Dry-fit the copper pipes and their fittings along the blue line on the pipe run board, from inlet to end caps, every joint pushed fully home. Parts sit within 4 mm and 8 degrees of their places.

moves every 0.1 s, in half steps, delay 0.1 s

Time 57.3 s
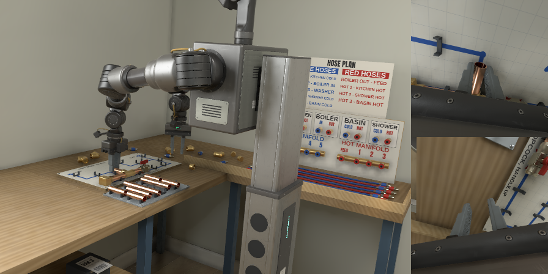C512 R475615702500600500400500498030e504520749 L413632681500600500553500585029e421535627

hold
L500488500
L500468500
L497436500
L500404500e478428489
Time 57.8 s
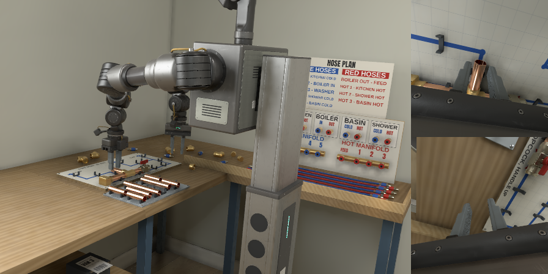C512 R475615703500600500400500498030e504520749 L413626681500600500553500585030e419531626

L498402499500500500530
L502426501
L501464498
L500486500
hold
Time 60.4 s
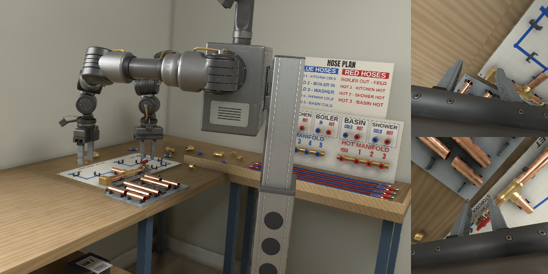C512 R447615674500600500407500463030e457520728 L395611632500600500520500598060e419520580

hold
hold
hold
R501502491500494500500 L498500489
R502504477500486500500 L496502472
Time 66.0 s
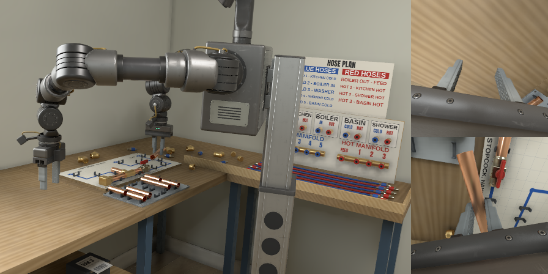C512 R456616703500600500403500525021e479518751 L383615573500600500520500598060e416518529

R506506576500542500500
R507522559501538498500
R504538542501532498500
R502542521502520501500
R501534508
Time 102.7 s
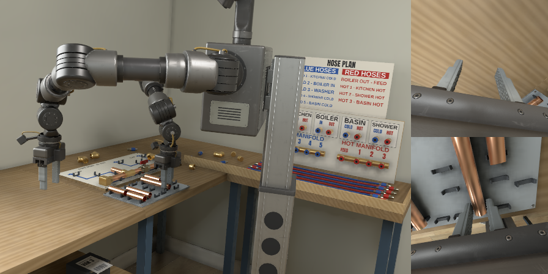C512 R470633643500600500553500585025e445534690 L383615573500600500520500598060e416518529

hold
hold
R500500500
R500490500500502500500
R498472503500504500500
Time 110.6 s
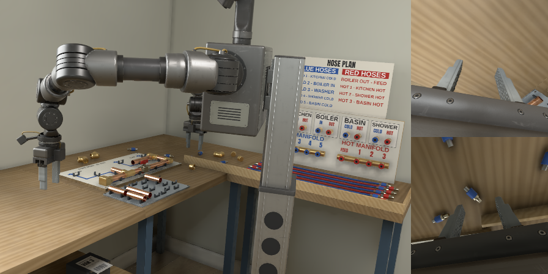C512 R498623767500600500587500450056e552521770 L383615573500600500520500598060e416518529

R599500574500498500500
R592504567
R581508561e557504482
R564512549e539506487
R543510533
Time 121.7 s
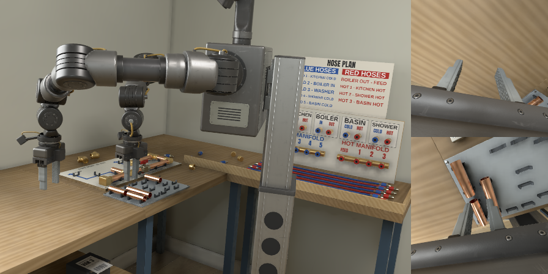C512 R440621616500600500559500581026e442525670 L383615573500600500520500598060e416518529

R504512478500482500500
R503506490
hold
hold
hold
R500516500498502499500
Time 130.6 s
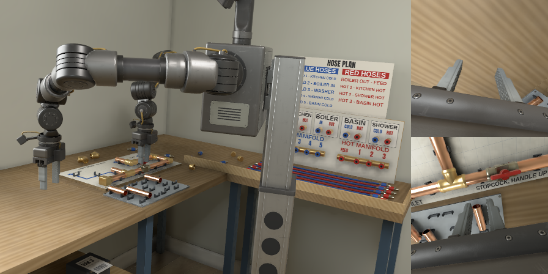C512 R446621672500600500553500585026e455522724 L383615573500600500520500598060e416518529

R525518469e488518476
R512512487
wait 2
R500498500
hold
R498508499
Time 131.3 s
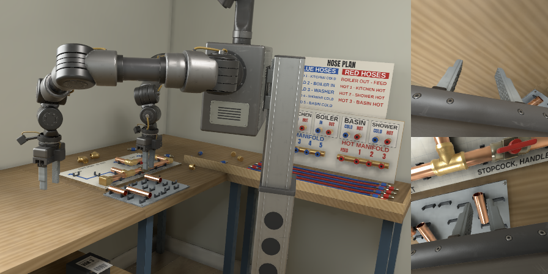C512 R449623668500600500553500585026e454524721 L383615573500600500520500598060e416518529

R500524497
R500536497
R501538498
R500532500
R500526500
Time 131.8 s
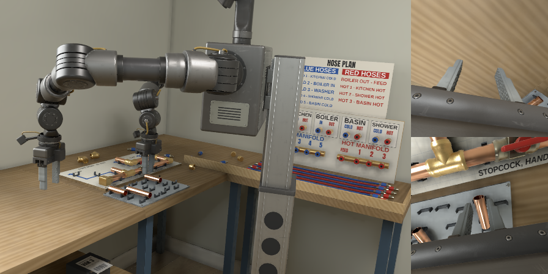C512 R449630668500600500553500585026e454530720 L383615573500600500520500598060e416518529

R500518500
R500512500
hold
hold
R500502500500500500474
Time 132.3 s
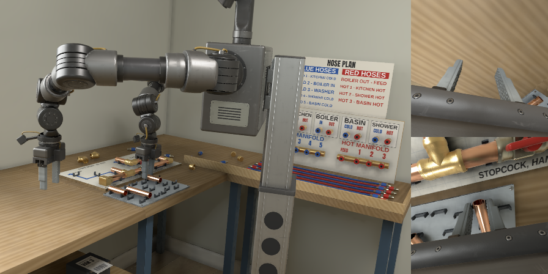C512 R449633668500600500553500585026e454532720 L383615573500600500520500598060e416518529

hold
hold
hold
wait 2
R502496501
R500484503
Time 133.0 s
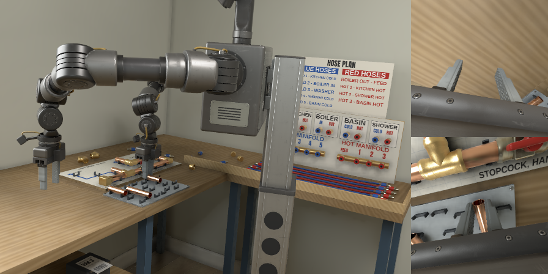C512 R449633668500600500553500585020e454532720 L383615573500600500520500598060e416518529

R497458515
R492432531
R484420555
R478430578e537430569
R474452594
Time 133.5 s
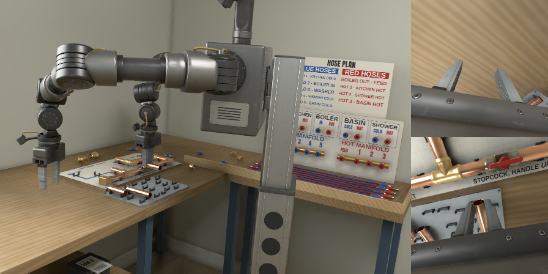C512 R446618677500600500553500585020e458520729 L383615573500600500520500598060e416518529

R471476605
R471492612
R471498612
R471500612500500500500
R469500611e546492543
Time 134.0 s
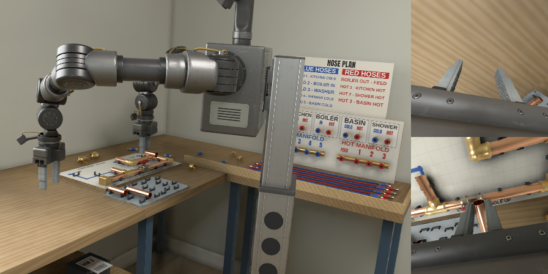C512 R439615704500600500553500585020e472515745 L383615573500600500520500598060e416518529

R467500610e539488535
R469498611e535490530
R470498609e528494523
R472500610
R469502611
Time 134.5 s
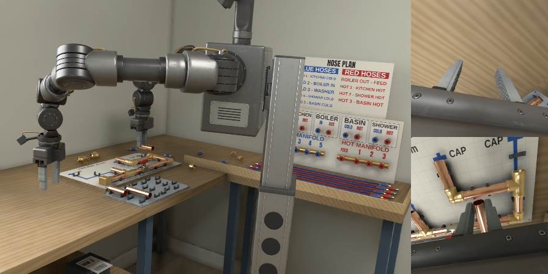C512 R432615732500600499553500585020e480514752 L383615573500600500520500598060e416518529

R470504609
R470516602
R473532592
R480542569e486542485
R488538548
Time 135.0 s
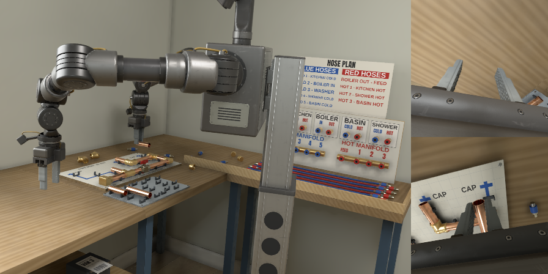C512 R426620755500600499553500585020e479519751 L383615573500600500520500598060e416518529

R492526524
R499512509
hold
hold
hold
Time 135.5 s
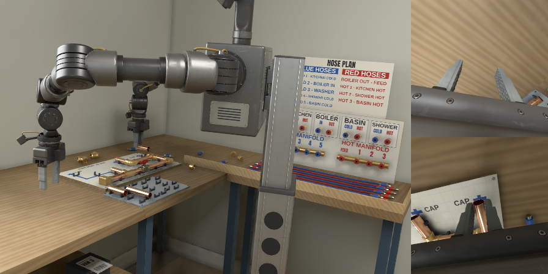C512 R425624759500600500553500585020e478522750 L383615573500600500520500598060e416518529

R498512499
R498526499
R500536500
R500532500
R500524500
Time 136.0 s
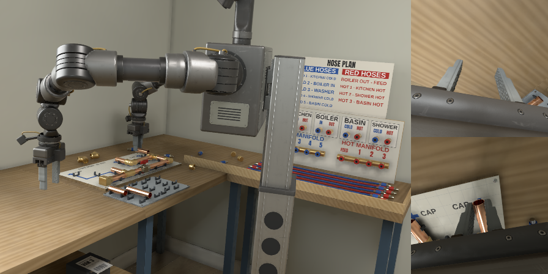C512 R425630759500600500553500585020e476527749 L383615573500600500520500598060e416518529

R501516498
R505508496
R509502494
R513500492
R514498491
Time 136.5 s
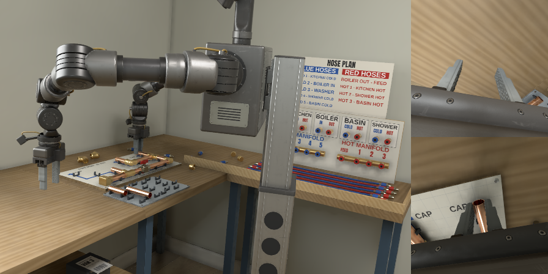C512 R426632758500600500553500585020e477528749 L383615573500600500520500598060e416518529

R514498491
R513498492
R511500495
R508500496
hold
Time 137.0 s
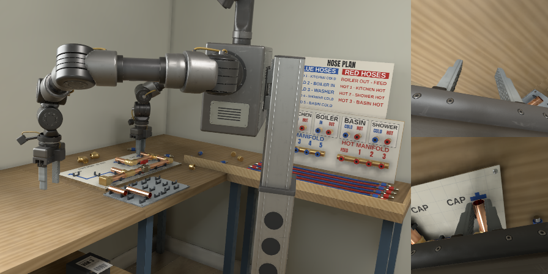C512 R429632756500600500553500585020e480527751 L383615573500600500520500598060e416518529

hold
hold
R501500498500500500510
hold
hold
hold
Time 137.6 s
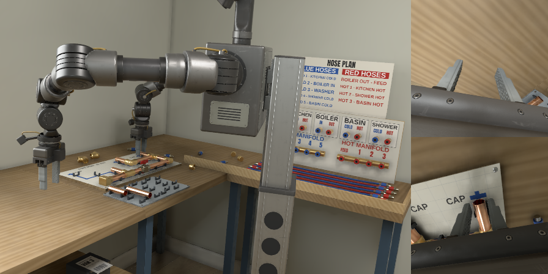C512 R429632756500600500553500585030e480527751 L383615573500600500520500598060e416518529

R502494501
R502484501
R504470501500502500500
R512460504500508500500
R530462510500514500512
R550476519500520500500
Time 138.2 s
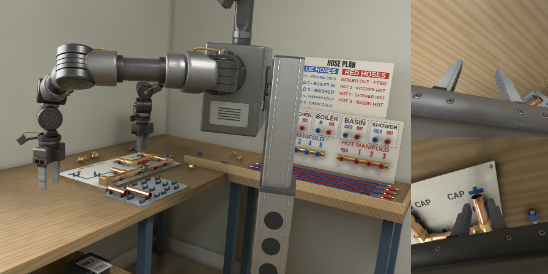C512 R432625757500600500557500582030e484522755 L383615573500600500520500598060e416518529

R576490528500526500500
R593498535500528500500
R605500539498528499500
R609500540498528499500
R608500539500528500500e600490536
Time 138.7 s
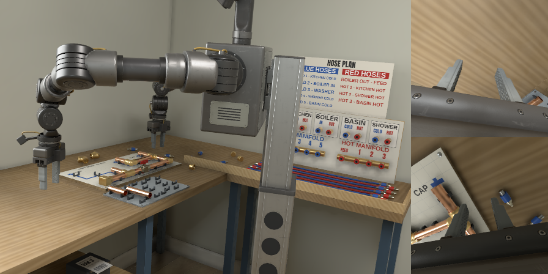C512 R454624764500600500574500568042e505521766 L383615573500600500520500598060e416518529

R612500539500530500500e605494532
R609500540500528500500e603496525
R608500539500528500500
R608500539500528500500
R609500540500528500500
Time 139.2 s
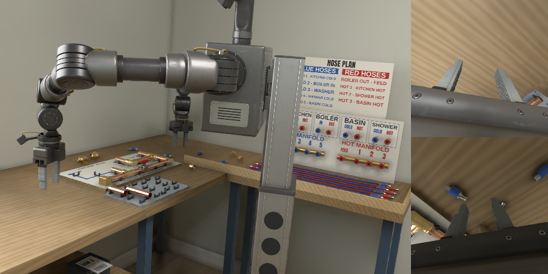C512 R481624774499600500588500548042e532520771 L383615573500600500520500598060e416518529

R609500540498528499500
R609500540498528499500
R609500540500528500500
R609500540501528498500
R608498539501528498500
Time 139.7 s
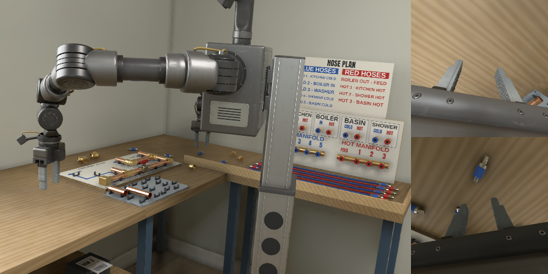C512 R508624783500600500597500526042e557521769 L383615573500600500520500598060e416518529

R609498540500528500500e585504478
R608500539500528500500e584504472
R609502540500530500500e577508472
R602502537500528500500
R590504533500528500500
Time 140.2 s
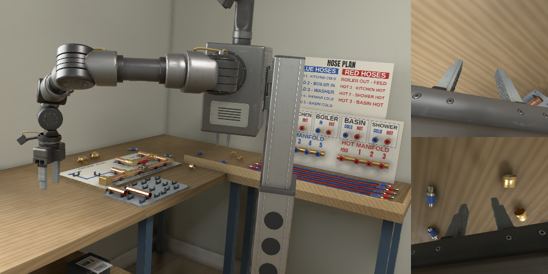C512 R534624793500600499600500501042e576522762 L383615573500600500520500598060e416518529

R568504525501524498500
R546506518501520498500
R525504510500512500500
R510502503500506500500
hold
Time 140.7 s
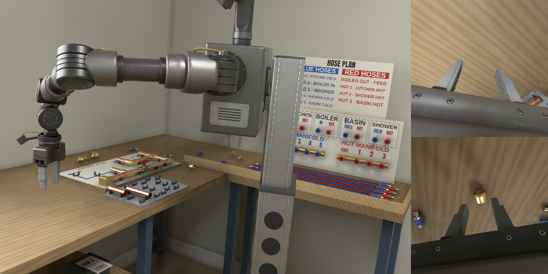C512 R545625797500600499599500487042e581522760 L383615573500600500520500598060e416518529

R500500500
hold
R500502500
R500514500
R500530500
R499544502
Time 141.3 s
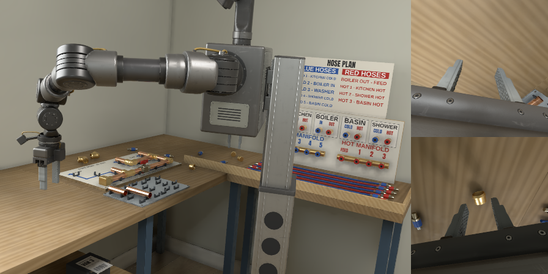C512 R545628797500600500599500487042e580522761 L383615573500600500520500598060e416518529

R499548502
R500540500
R500526500
R501514498
R500506500
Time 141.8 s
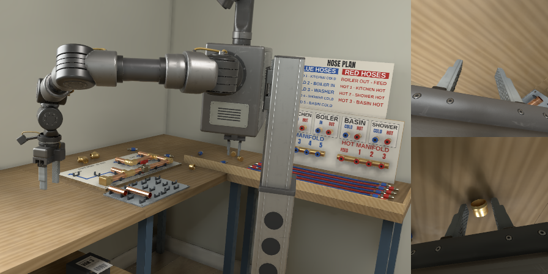C512 R545636797500600500599500487042e575524763 L383615573500600500520500598060e416518529

hold
R500502500
hold
R501500498500498500460
R500498500500498500460
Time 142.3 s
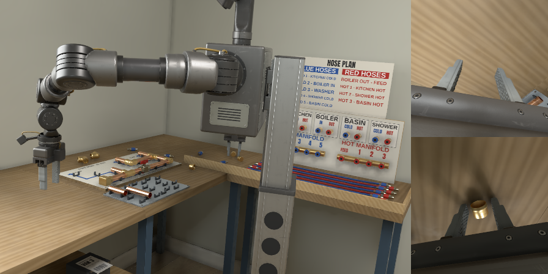C512 R545637797500600500599500487042e574524763 L383615573500600500520500598060e416518529

R500498500500500500460
R500500500500500500468
hold
R500500500500500500500
R498492499
R498480499500502500500
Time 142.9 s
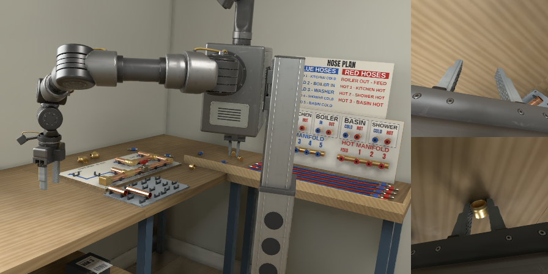C512 R545637797500600500599500487027e574524763 L383615573500600500520500598060e416518529

R489460495500510500500
R474440491500522500500
R455436484500532500500
R435452477500538500500
R418474473500540500500
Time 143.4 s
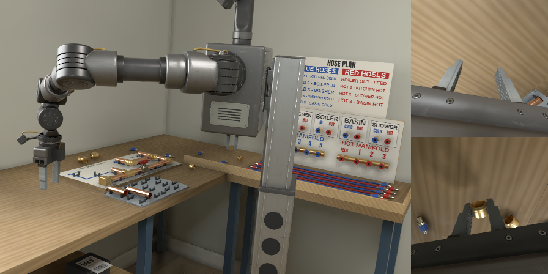C512 R539625795500600500596500472027e577522762 L383615573500600500520500598060e416518529

R410490471500540500500
R405498471500540500500
R408500470498540499500
R408500470500540500500
R406498469499542502500
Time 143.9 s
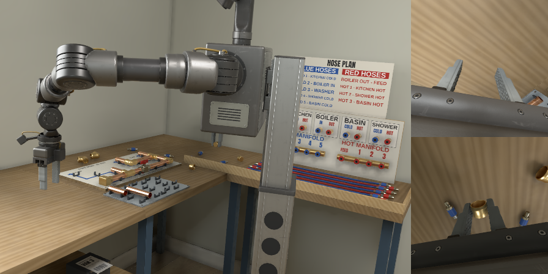C512 R517623788500600500581500441027e563522767 L383615573500600500520500598060e416518529

R409498469500542500500
R409498469500540500500
R409500469500540500500
R408500470499540502500
R408500470499542502500
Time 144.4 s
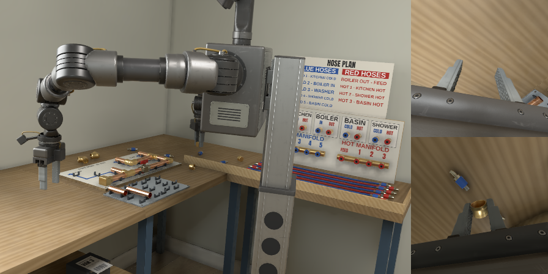C512 R495623781500600500556500417027e543521771 L383615573500600500520500598060e416518529

R408500470500542500500
R409500469500540500500e409496496
R408498470500540500500
R408498470500540500500
R408500470500540500500
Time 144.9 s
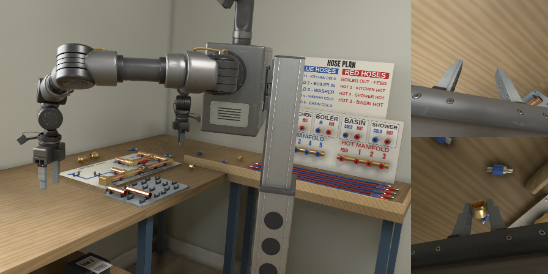C512 R472623774500600500524500403027e521521770 L383615573500600500520500598060e416518529

R408500470502540501500
R408498470502540501500
R411498470500542500500
R409498469500542500500
R408500470500540500500
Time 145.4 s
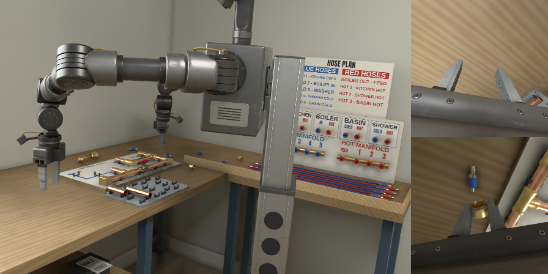C512 R449623767500600500490500401027e500524763 L383615573500600500520500598060e416518529

R406500469500540500500e414510452
R414504472502540501500e416510452
R424508475502540501500e426512452
R444512482500536500500e444514457
R462510487499528502500
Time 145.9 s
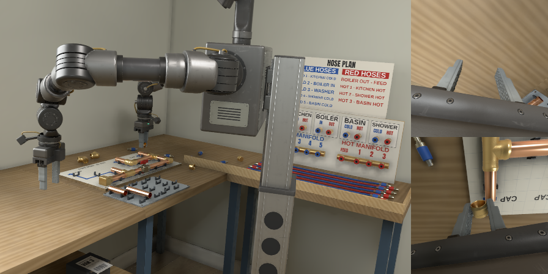C512 R428625760500600500457500410027e480527752 L383615573500600500520500598060e416518529

R480508493499518502500
R492502497
hold
R500498500
hold
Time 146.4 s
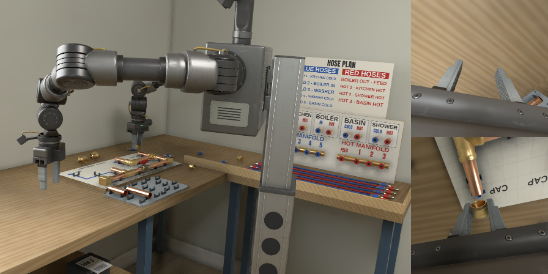C512 R424626759500600500447499415027e478528750 L383615573500600500520500598060e416518529

R500502500
R500514500
R500526503501500498500
R502534501
R500532500
R500524497
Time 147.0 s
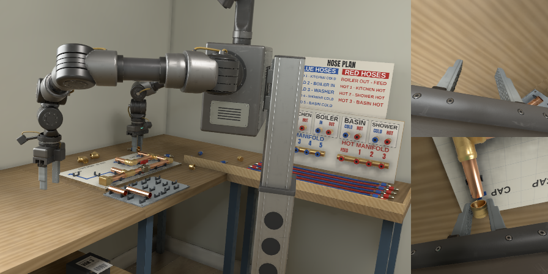C512 R424631759501600500447500415027e476532748 L383615573500600500520500598060e416518529

R501516498
R507506497
R511502495
R515500493
R514500491
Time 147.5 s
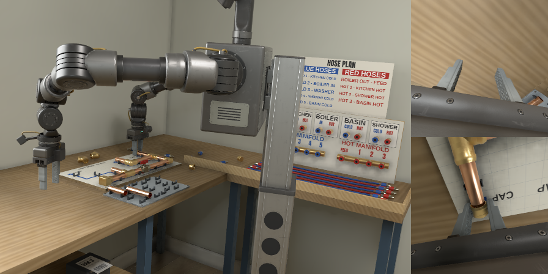C512 R425634758500600500447500415027e478534749 L383615573500600500520500598060e416518529

R514500491
R513500492
R511500495
R506500495
R504500498
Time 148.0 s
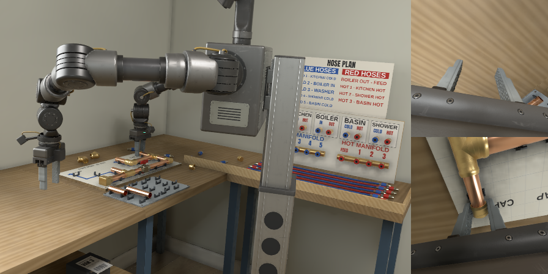C512 R428634757500600500447500415027e481533751 L383615573500600500520500598060e416518529

hold
hold
R502500501500500500510
hold
hold
hold
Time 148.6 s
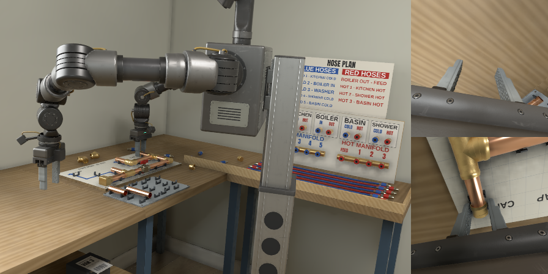C512 R429634757500600500447500415037e481533751 L383615573500600500520500598060e416518529

R500498500
R498486499
R501470498
R509444501500502500500
R522428504500506500505e535454530
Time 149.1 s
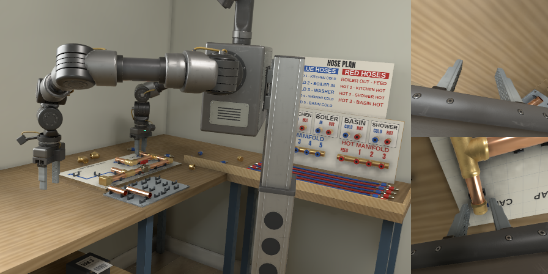C512 R429629757500600500447500415037e483530753 L383615573500600500520500598060e416518529

R544436507500510500500e551456539
R569456510500514500500e570468546
R594480514500516500500e587482551
R606492517500516500500
R615500519498516499500
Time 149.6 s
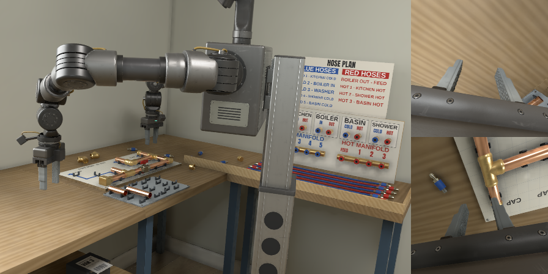C512 R447619759500600501438501422042e501523764 L383615573500600500520500598060e416518529

R615500519498516499500
R618500518500516500500
R619500517500516500500
R618500518500514500500
R618500518498516499500
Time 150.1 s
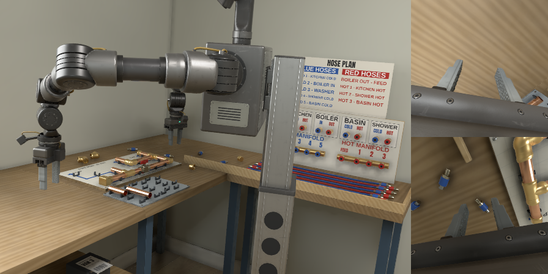C512 R475619763500600501428500431042e529522771 L383615573500600500520500598060e416518529

R616500517498516499500
R616500517500516500500
R616500517500514500500
R616500520500516500500
R615500519498516499500e609490475
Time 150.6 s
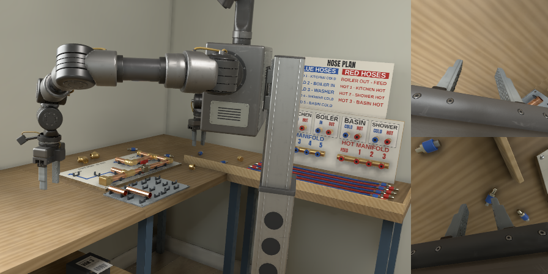C512 R504619767500600500419500441042e557520769 L383615573500600500520500598060e416518529

R616500517498516499500e608492470 Le500502500
R613500518500514500500e605490465
R615498519500516500500e601486460
R618500518500516500500e594488455
R611504517500516500500e588490453
